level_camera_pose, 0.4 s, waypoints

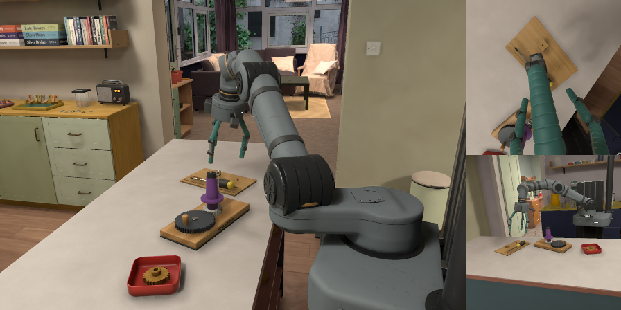R -43 396 1155, -14 97 21, 55 -10 83, 112. Base. Camera 520, -1 33 94, 100 2 0
R489599539486597521555490583112 B500500500

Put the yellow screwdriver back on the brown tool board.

R489588540470584545558478579128
